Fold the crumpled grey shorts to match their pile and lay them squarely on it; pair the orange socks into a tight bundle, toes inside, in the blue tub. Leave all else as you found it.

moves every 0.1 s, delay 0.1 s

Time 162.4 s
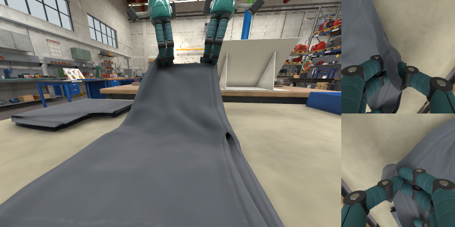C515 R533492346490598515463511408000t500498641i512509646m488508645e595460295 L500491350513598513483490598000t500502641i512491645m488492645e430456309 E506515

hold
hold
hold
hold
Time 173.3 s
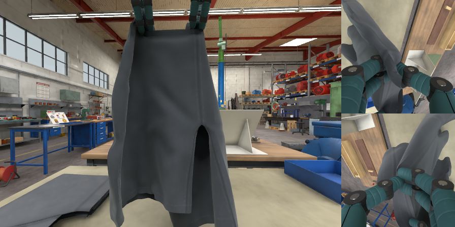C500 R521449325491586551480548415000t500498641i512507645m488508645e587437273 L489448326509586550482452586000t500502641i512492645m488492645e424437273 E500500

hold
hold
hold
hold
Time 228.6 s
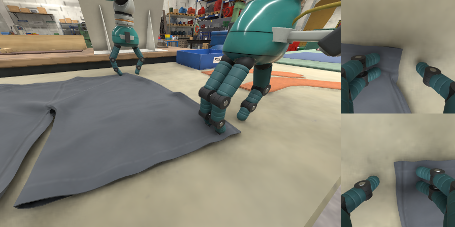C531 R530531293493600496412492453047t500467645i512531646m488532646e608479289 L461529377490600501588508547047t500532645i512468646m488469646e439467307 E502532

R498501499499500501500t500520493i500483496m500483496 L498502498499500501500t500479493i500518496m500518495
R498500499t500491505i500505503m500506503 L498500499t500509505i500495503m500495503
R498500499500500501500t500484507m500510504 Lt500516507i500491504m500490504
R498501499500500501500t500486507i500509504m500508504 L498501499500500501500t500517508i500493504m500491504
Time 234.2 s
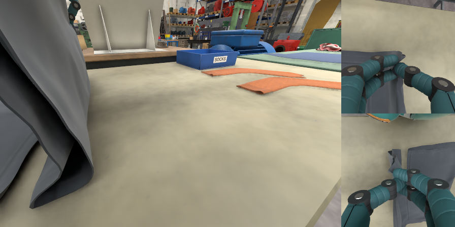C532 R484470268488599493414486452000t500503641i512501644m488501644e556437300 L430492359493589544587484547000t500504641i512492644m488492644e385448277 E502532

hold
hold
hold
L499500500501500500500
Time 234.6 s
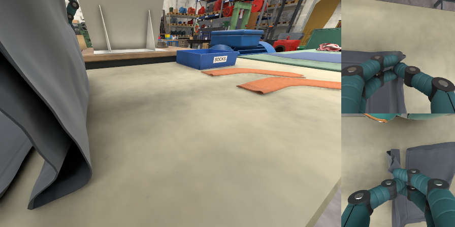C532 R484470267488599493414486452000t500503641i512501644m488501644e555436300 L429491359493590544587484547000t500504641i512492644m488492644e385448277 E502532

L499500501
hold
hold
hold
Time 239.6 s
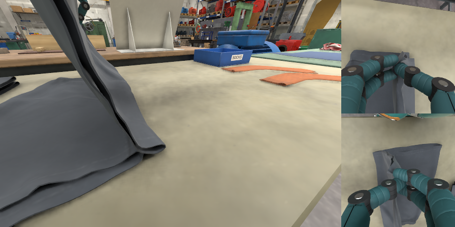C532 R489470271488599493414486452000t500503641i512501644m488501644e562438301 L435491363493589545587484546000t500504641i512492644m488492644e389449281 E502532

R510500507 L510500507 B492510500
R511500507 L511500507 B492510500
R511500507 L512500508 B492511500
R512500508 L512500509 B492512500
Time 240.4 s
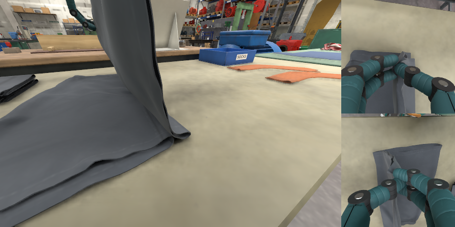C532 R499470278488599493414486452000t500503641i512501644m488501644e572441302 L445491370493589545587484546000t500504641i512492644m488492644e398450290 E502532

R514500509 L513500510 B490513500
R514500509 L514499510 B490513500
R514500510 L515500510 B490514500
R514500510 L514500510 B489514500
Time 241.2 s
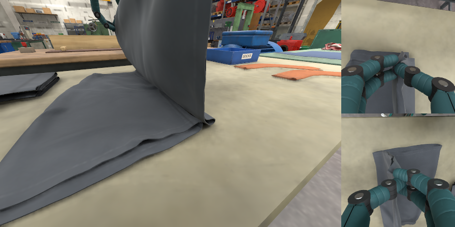C531 R511470287488599493414486452000t500503641i512501644m488501644e585445301 L457491378493589544587484546000t500504641i512492644m488492644e410451298 E502532

R514500510 L515500510 B489514500
R514500509 L514500509 B490514500
R514500509 L513499509 B490513499
R514500510 L513500510 B490513499
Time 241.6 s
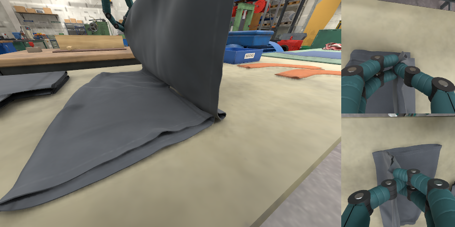C531 R517470291488599493414486452000t500503641i512501644m488501644e590447299 L463491382493589544587484546000t500504641i512492644m488492644e418451301 E502532

R514500509 L514500509 B490513500
R512499508e512499495 L513500508 B491512500
R512499508 L512500508 B491512500
R512500508 L512500509 B492512500
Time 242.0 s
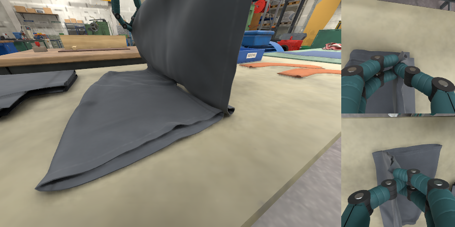C531 R523469295488599493414486452000t500503641i512501644m488501644e596448298 L468491386493589544587484546000t500504641i512492644m488492644e425451304 E502532

R511500507 L511499508 B492511500
R510500507 L510501507 B492510500
R511500507 L510501507 B492510500
R510500506 L510499506 B493509500
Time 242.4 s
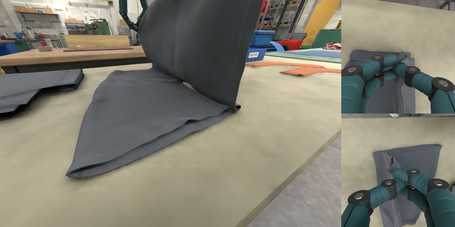C532 R528470298488599492414486452000t500503641i512501644m488501644e599449296 L473491390493589544587484546000t500504641i512492644m488492644e432451306 E502532

R508500506 L509500506 B494508500
R508500506 L508500506 B494508500
R508500506 L508500506 B495508500
R506499504 L506499505 B495507500
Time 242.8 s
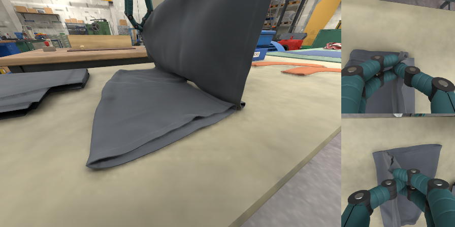C532 R531470301488599492414486452000t500503641i512501644m488501644e602449294 L477491392493589544587484546000t500504641i512492644m488492644e437451306 E502532

R506499504 L506500504 B496506500
R506500503 L505500503 B496505500
R505500503 L505500503 B497504500
R503500502 L503500503 B497503500
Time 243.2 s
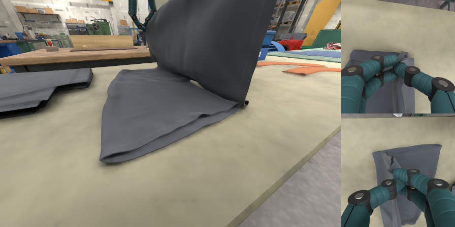C532 R534470302488599492414486452000t500503641i512501644m488501644e604450293 L479491394493589544587484546000t500504641i512492644m488492644e442451307 E502532

R502500502 L502500502
R502500501 L502500501 B499501500
hold
hold
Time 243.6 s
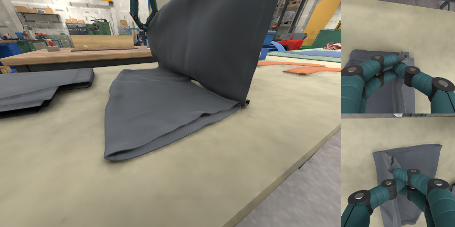C532 R535470303488599492414486452000t500503641i512501644m488501644e604450293 L480491394493589545587484546000t500504641i512492644m488492644e444451307 E502532

hold
hold
hold
R500500500 L500500500
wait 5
R499500499
R491503495501500498500e496492501 L498502499500500498500
R483505491502500496500e489484503 L496503499501499497500
R478506489503499495500e486481504 L494504499501499496500
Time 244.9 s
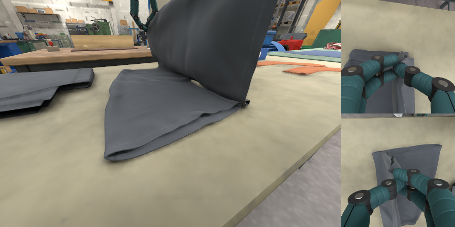C532 R533470302489599493414487452000t500503641i512501644m488501644e603449293 L480491394494589545587483546000t500504641i512492644m488492644e443451307 E502532

R478507489503499496500e485481504 L495505498500499496500
R479507490503500496500 L495505498500499496500
R479506490503500496500e482479502 L496503499501499496500
R479508489502499496500e482476500 L495506499501499497500
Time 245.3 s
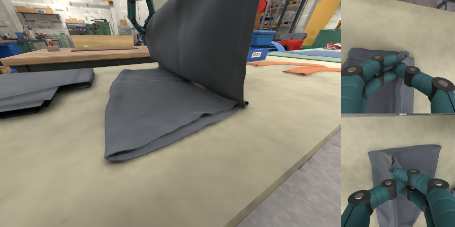C532 R524473298496600498413495450000t500503641i512501644m488501644e596442295 L478493394498589546585478548000t500504641i512492644m488492644e437453306 E502532

R479506489503499496500e479479501 L495504498501499496500
R481508490503500496500e477488504 L493505497500500496500
R483509492502500496500e477493505 L491505496500500496500
R484511492502500496500 L489507496500500497500
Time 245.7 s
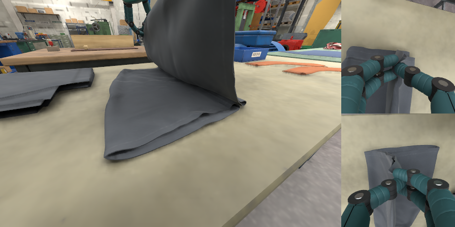C532 R516476293503600502414503450000t500503641i512501644m488501644e587433296 L476495393502589546583473548000t500504641i512492644m488492644e431455306 E502532

R484511492502500496500 L490507496500501496500
R484511492502500496500 L490507495500501496500
R484511492502500496500 L489507495500501496500
R483514491503500495500 L488509494500501496500
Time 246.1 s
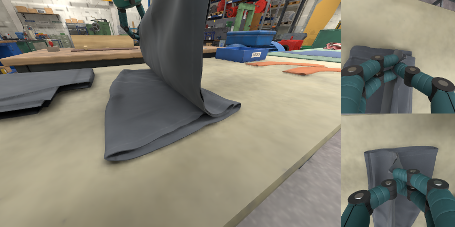C532 R509481290509599505414510450000t500503641i512501644m488501644e577433298 L472498391507588546582468548000t500504641i512492644m488492644e423457304 E502532

R481518490504500495500 L488511494500501495500
R480521490504500494500e468497501 L487512494500501494500
R480521490503500494500e466489496 L487513494500501494500
R482523491503500494500e467493496 L488514495501501495500
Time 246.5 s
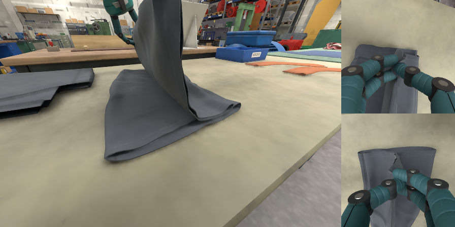C532 R502489286517598510415520451000t500503641i512501644m488501644e564432299 L467503388514587546580462546000t500504641i512492644m488492644e415461301 E502532

R484524492504500494500e467500497 L489514496501501495500
R485525493504500494500 L490516496500501495500
R485524493503500495500 L490515496500501495500
R488524494503500495500 L492514497500501495500
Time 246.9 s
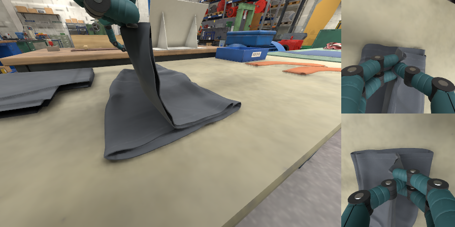C532 R495499283527595515418531452000t500503641i512501644m488501644e549431297 L462509387521586547578456545000t500504641i512492644m488492644e407465297 E502532

R490524496503500495500 L493514498500501495500
R491523496503500495500 L495514498500501495500
R492523496503500495500 L494514498500501495500
R494521497503500495500 L495512499501501496500
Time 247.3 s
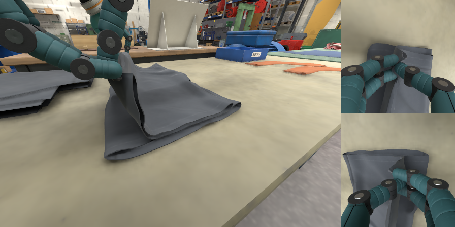C532 R490509281534592520421539454000t500503641i512501644m488501644e538436296 L459515385528584547575450544000t500504641i512492644m488492644e403469294 E502532

R495520499502500496500 L496512499501501496500
R496519499502500497500 L498512499500501496500
R496520499503500496500 L498513500500501496500
R496524499503500495500 L498515500501501496500
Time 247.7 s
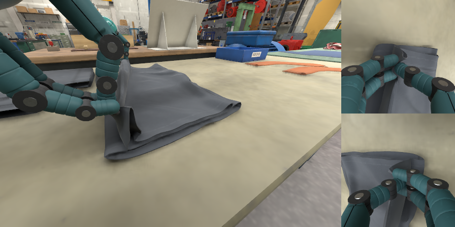C532 R488518280540589523423546455000t500503641i512500644m488501644e530441295 L457520385534581547572445542000t500504641i512493644m488492644e400473292 E502532

R497526499503500495500e481514493 L498515500501501496500
R498517500502500497500 L498511500500501497500
R499505500501500499500
hold
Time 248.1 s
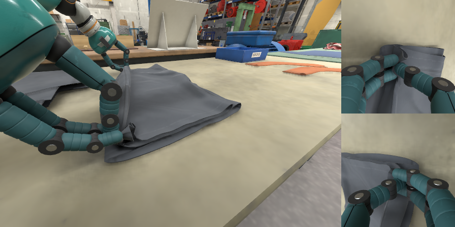C532 R487527280546585527427553458000t500503641i512500644m488500644e523447292 L457526385539579547570441541000t500504641i512493644m488492644e399477291 E502532

hold
R500500500
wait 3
R498498498500500499500 L498498499501500499500
R495495497501500498500 L496496498501500498500
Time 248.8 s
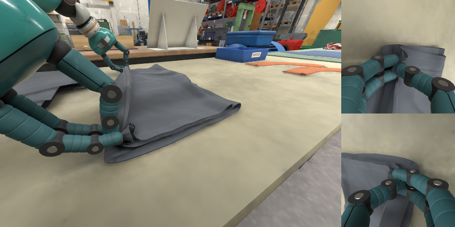C532 R487527280546585527427553458000t500503641i512500644m488500644e523447292 L457526385539579547570441541000t500504641i512493644m488492644e399477291 E502532

R493494496501500498500 L495496497501500498500
R494495496501500498500 L495496497501500498500
R496499497 L496499498
R497502498 L497502498
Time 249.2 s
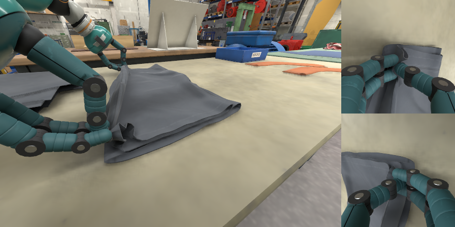C532 R484525278548583528428556458000t500502641i512500644m488500644e520447290 L454524384541577548568438540000t500504641i512493644m488492644e397477289 E502532

R498504498 L498504499
R498505498 L498503499
R497505499 L498503499
R497504499 L497503498
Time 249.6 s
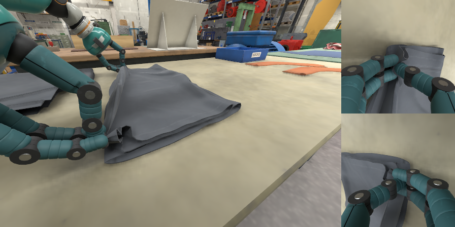C532 R483527277548583528428556458000t500502641i512500644m488500644e518448289 L454526383542577548568438540000t500504641i512493644m488492644e396477288 E502532

L498503499
hold
hold
R500500500
hold
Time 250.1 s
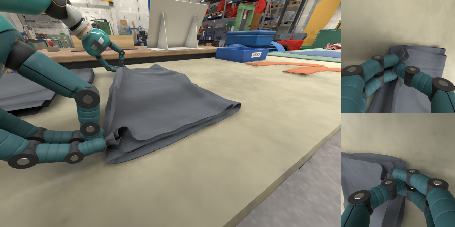C532 R483527277548583528428556458000t500502641i512500644m488500644e517449289 L453527383542577548568438540000t500504641i512493644m488492644e395478287 E502532

hold
Ri500484491m500485491 L500500500500500501500t500482489i500516492m500517492
R500500500500500501500t500510493i500491495m500492495 L500500500499500501500t500484491i500515493m500515493
R500500500499500501500t500493502i500505501m500505501 L501499499499500502500t500490495i500510496m500511496
R500500501499500501500t500487504i500509503m500509503 L501499499499500502500t500502501i500501500m500501500
R500500501499500502500t500480505i500516503m500515503 Lt500511504i500493502m500494502
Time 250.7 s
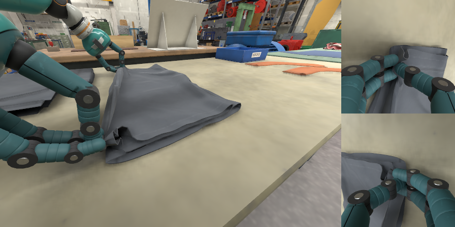C532 R483527277548583528428555458000t500502641i512501644m488501644e518448289 L453527383540578548569440540000t500504641i512492644m488492645e396477288 E502532

Rt500483506i500511503m500511503 L500500500499500501500t500514504i500491502m500492502
Rt500484504i500512502m500513502 L500500500499500502500t500515504i500489502m500489502
R501500501499500501500t500495500i500504500m500505500 L500500500499500502500t500508502i500494501m500494501
Rt500495500i500506500m500506500 L501500500499500502500t500505500i500495500m500495500
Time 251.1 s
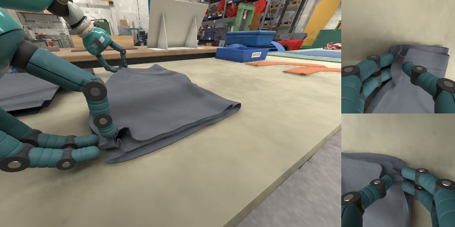C532 R483527277546585527427553458012t500484646i512514647m488513647e519448290 L453526382539580547571442541014t500517645i512485646m488485647e396476289 E502532

R500500501499500501500t500498500i500503500m500503500 Li500497500m500496500
R500500500500500501500t500496500i500504500m500504500 L500500500499500501500i500497500
Ri500503500m500503500 Lt500501500
R500500500
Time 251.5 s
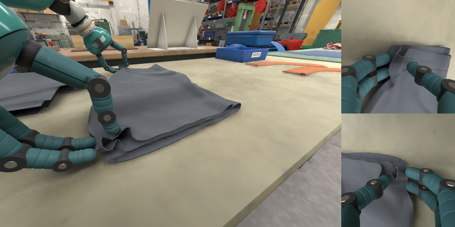C532 R483527278545586526426552457021t500480646i512519647m488519647e520448290 L453526382537581546572444542024t500521645i512480647m488481647e397476289 E502532

hold
hold
Rt500498500i500501500m500502500 L500500499t500502500i500499500m500497500
R496500498498500502500 L497500497499500503500
R492500495497500505500t500499500i500501500 L492501496497500506500m500496500
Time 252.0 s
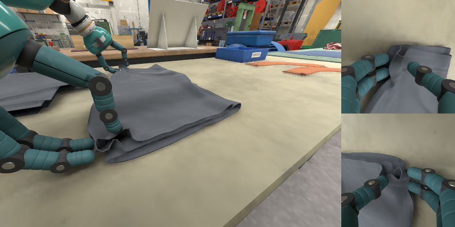C532 R483527278544586526426551457027t500477646i512521647m488521647e520448290 L453526382536581545572445542027t500523646i512479647m488479647e397476289 E502532

R491500494497500506500 L490500495496500507500
R491500494497500506500 L490500495496500507500m500499500
R491500494496500506500 L491500495496500506500m500501500
R492498495496500507500t500496500i500504500m500504500 L491498495496500506500t500504500i500495500m500497500
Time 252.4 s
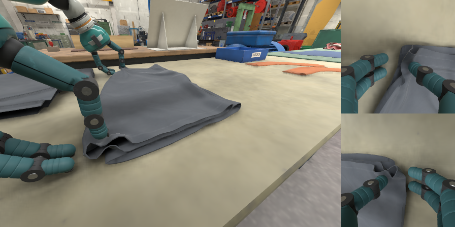C532 R478528275537591521422543455028t500477646i512522647m488522647e521449291 L449527380528587540577455545029t500524646i512478647m488476647e397473290 E502532

R495487500496500508500t500492500i500508500m500508500 L495488495496500507500t500508500i500492500m500494500
R498476506495500508500m500507500e521487509 L500477495495500507500t500507500
R500471509495500509500e524484509 L503472496495500507500
R501471509495500509500e526486509 L503473496495500507500
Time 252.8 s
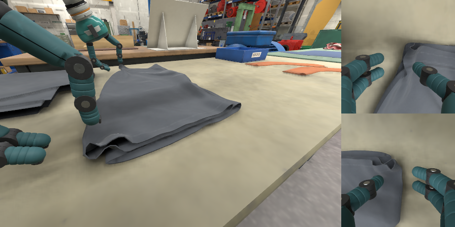C532 R476521275526595515418530452042t500470646i512529647m488529647e527447294 L447520377520592535581465547042t500530646i512471647m488471647e399469291 E502532

R501471510495500508500e525489508 L503472496495501507500
R500471509495500508500e524490507 L503472497494501507500
R500471509495500509500 L502472497494500507500
R501473509496500508500 L502474496495500506500
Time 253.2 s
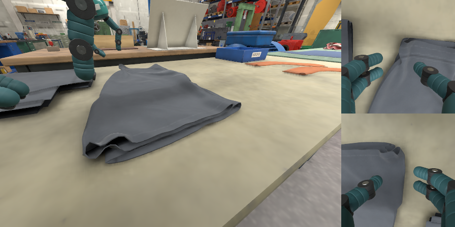C532 R476508279513599508415516450044t500469646i512530647m488530647e537441297 L448508376510596527584477549044t500531646i512470647m488470647e404461295 E502532

R501484505497500505500 L502484497
R500494502
R499500500 L499500500500500501500
hold
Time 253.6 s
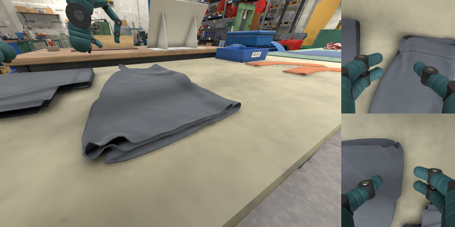C532 R476502281507600504414508450044t500469646i512530647m488530647e544440299 L449503375506597524585482550044t500531646i512470647m488470647e407457297 E502532

hold
hold
hold
L501501501
hold
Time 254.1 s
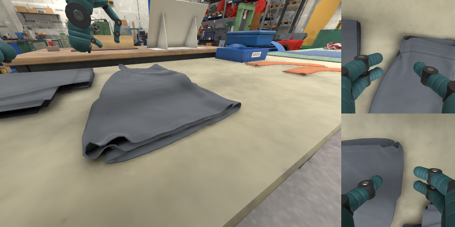C532 R476503281507600504414509450044t500469646i512530647m488530647e544439299 L449503375506597524585483550044t500531646i512470647m488470647e407457297 E502532

hold
hold
R508501512500499500500t500492500i500508500m500508500 L507501499499493499500t500508500i500492500m500492500
R516502524500499501500 L513502497497485498500
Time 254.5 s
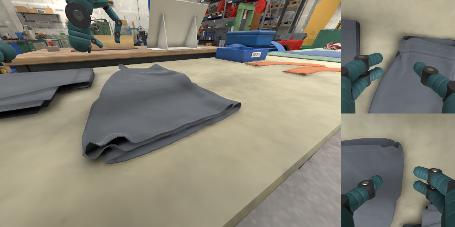C532 R476503281507600504414509450044t500469646i512530647m488530647e544439299 L449503375506597524585483550044t500531646i512470647m488470647e408457297 E502532

R520503530500499502500 L517503497497482498500
R520503529 L516503497497481498500
R520503528500498501500e527504504 L516503497497481498500
R520503529500498501500e526504503 L515503497497482498500
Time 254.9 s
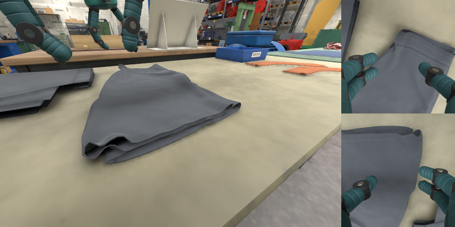C532 R484504294505600504415507448059t500461646i512537647m488537647e554442302 L456504373503598521567483572059t500539646i512463647m488463647e412457299 E502532

R520502529499499501500e524504502 L516503497497482498500e513498505
R519502529500499501500e522504501 L516501497498482498500
R519502529500498501500e522503500 L516501497498482498500
R519504529500498501500 L515505497497482498500
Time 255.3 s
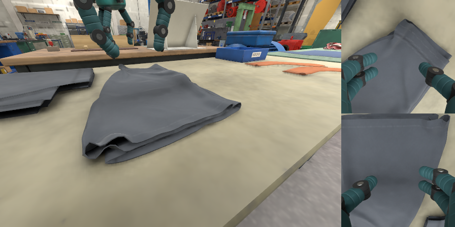C532 R493505306504600504416505446059t500461646i512537647m488538647e564444302 L463505372501598518545484588059t500539646i512463647m488463647e417457302 E502532

R519502529500499501500 L515503498497482498500
R519503528500499501500 L516504497497482498500
R519502528500499502500 L516502497497482498500
R520502529500498502500 L516502496497482498500
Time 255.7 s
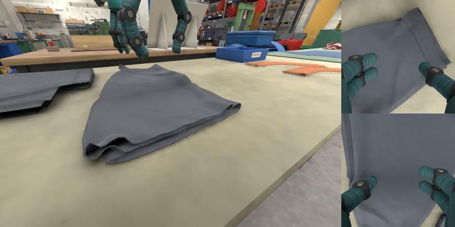C532 R501506318502600503417503444059t500461646i512538647m488538647e572447302 L469507371500599513519487597059t500539646i512463647m488463647e423458304 E502532

R520502529 L515502497497482498500
R519502529500499501500 L515502497498482498500
R519503528500499501500 L516502497498482498500
R519503528500498501500e508503499 L516503497497482498500
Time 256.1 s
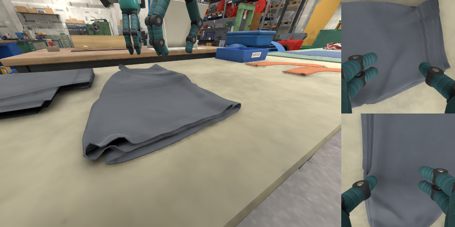C532 R509507331499600502418501443059t500461646i512538647m488538647e579449302 L476508369500600509492491599059t500539646i512463647m488463647e429458305 E502532

R519503528500498501500e506501499 L516503497497482498500
R519502529500499501500 L515503497497482498500
R520502529500499502500 L515502497498482498500
R520503528 L516503497497482498500
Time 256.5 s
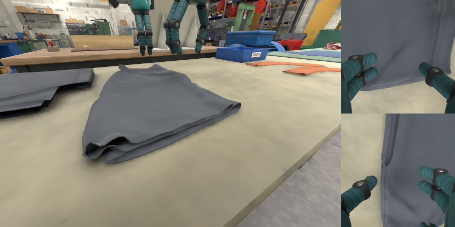C532 R517508343498600501419499441059t500461646i512538647m488538647e581450302 L483509368501600505465496594059t500539646i512463647m488463647e436459307 E502532

R519503529500498501500 L516502498497482498500
R518503529500498501500 L515502497497482498500
R519503528500499501500 L515503497498482498500
R518502526501499501500 L514503497498483498500
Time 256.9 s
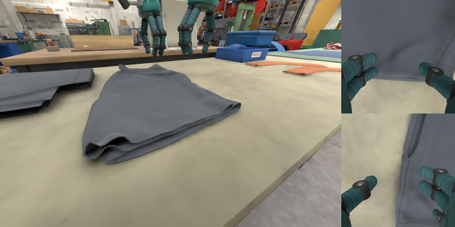C532 R526510356496600500421497439059t500461646i512538647m488538647e581453302 L489510367503600501441501581059t500539646i512463647m488463647e441460307 E502532

R511502516501499501500 L509502498498490498500
R504501506
L500500500500500500500
hold
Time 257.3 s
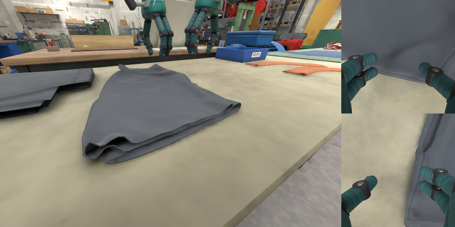C532 R530510361495600501422496438059t500461646i512538647m488538647e580455303 L493510366505600500432504573059t500539646i512463647m488463647e444460307 E502532

hold
B502497503
B504493509
B507488516
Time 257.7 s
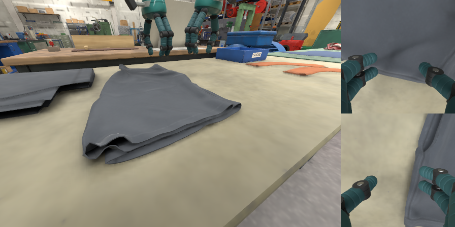C531 R530510361495600501422497438059t500461646i512538647m488538647e580455302 L493510366505600500432503573059t500539646i512463647m488463647e445460308 E502532

B511484523
B514479528
B516475534
B519472539
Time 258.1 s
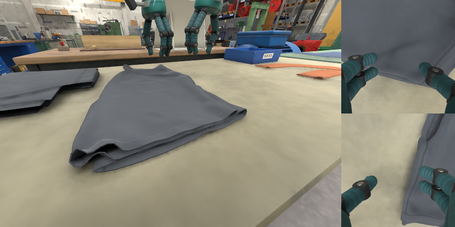C532 R530510361495600501422497438059t500461646i512538647m488538647e580454301 L493510366505600500432504573059t500539646i512463647m488463647e444460307 E502532

B521469543
B522467545
B524465548
B525464550
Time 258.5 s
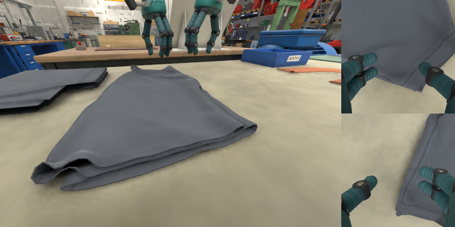C532 R530510361495600501422497438059t500461646i512538647m488538647e580454300 L493510366505600500432503573059t500539646i512463647m488463647e444460307 E502532

B525464550
B524464549
B524465548
B523466547
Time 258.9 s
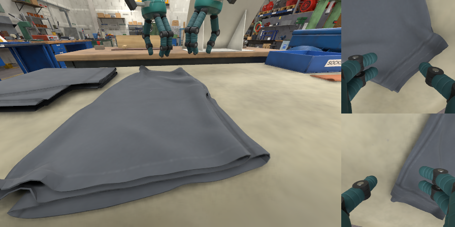C532 R530510361495600501422497438059t500461646i512538647m488538647e580454300 L493510366505600500432503573059t500539646i512463647m488463647e444460307 E502532

B521468544
B519471540
B517474536
B515478531
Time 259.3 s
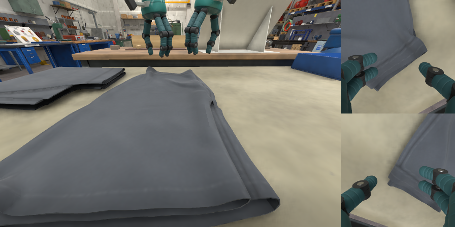C532 R530510361495600501422497438059t500461646i512538647m488538647e579454301 L493510366505600500432503573059t500539646i512463647m488463647e444460307 E502532

B512482525
B509487518
B506491512
B503496506
